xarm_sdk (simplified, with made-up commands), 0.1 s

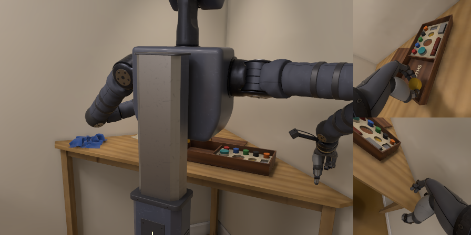R 291 -408 92, 0 0 -100, 100 0 0, 71, tips 15 4 124, 24 90 125, 6 90 125, -10 41 66, -21 39 60. L 435 167 112, 0 0 -100, -78 62 0, 28, tips 15 -23 124, 24 -66 126, 6 -66 125, -10 -43 56, -22 -42 51. Base. Camera -849 -402 550, 87 42 -24, 44 -90 1
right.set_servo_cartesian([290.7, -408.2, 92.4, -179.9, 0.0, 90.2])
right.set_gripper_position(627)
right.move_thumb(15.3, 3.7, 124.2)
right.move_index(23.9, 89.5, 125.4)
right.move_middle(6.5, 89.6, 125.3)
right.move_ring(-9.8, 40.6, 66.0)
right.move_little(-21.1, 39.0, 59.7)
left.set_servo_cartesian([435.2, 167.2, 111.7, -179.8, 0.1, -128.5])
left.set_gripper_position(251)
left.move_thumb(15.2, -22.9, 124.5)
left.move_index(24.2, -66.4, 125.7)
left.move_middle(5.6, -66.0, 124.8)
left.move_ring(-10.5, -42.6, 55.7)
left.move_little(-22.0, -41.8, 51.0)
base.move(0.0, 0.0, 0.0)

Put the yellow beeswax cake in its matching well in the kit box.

right.set_servo_cartesian([290.8, -408.2, 92.3, -179.9, 0.0, 90.2])
right.set_gripper_position(622)
right.move_thumb(15.2, 3.3, 124.2)
right.move_index(23.9, 90.0, 125.4)
right.move_ring(-9.9, 40.6, 66.0)
right.move_little(-20.8, 38.9, 59.7)
left.set_servo_cartesian([444.2, 137.7, 111.7, -179.8, 0.1, -129.8])
left.set_gripper_position(118)
left.move_thumb(17.1, -38.1, 121.3)
left.move_index(22.4, -57.8, 123.8)
left.move_middle(5.5, -60.6, 123.0)
left.move_ring(-10.2, -42.3, 55.9)
left.move_little(-21.3, -40.9, 51.6)
